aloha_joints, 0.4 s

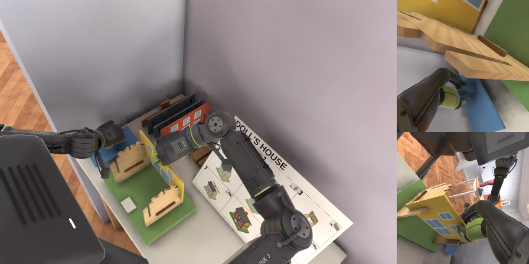R joints 65 30 -64 93 115 -77 -103, 420 0 962, 17 49 -86, -85 51 12, 2, tips 15 39 124, 23 54 125, 6 56 124, -10 43 56, -22 42 51. L joints 55 53 -84 117 14 -67 38, 480 224 828, 26 42 -87, -86 52 0, 7, tips 15 -36 125, 24 -58 126, 7 -59 125, -10 -43 56, -22 -42 51. Torso joints 423. Base. Camera 7 -214 1744, 56 16 -81, 36 -93 7
[0.955, 0.925, -1.459, 2.047, 0.252, -1.174, 0.663, 0.08, 0.015, -0.036, 0.125, 0.024, -0.058, 0.126, 0.007, -0.059, 0.125, -0.010, -0.043, 0.056, -0.022, -0.042, 0.051, 1.130, 0.529, -1.119, 1.617, 2.005, -1.351, -1.791, 0.02, 0.015, 0.039, 0.124, 0.023, 0.054, 0.125, 0.006, 0.056, 0.124, -0.010, 0.043, 0.056, -0.022, 0.042, 0.051, 0.423, 0.000, 0.000, 0.000]

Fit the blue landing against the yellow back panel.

[0.955, 0.925, -1.458, 2.047, 0.252, -1.174, 0.663, 0.00, 0.018, -0.050, 0.120, 0.022, -0.049, 0.122, 0.006, -0.054, 0.123, -0.011, -0.043, 0.056, -0.021, -0.042, 0.051, 1.117, 0.528, -1.122, 1.611, 1.998, -1.347, -1.804, 0.00, 0.016, 0.050, 0.120, 0.022, 0.048, 0.122, 0.006, 0.052, 0.122, -0.010, 0.043, 0.055, -0.022, 0.042, 0.051, 0.423, 0.000, 0.000, 0.000]
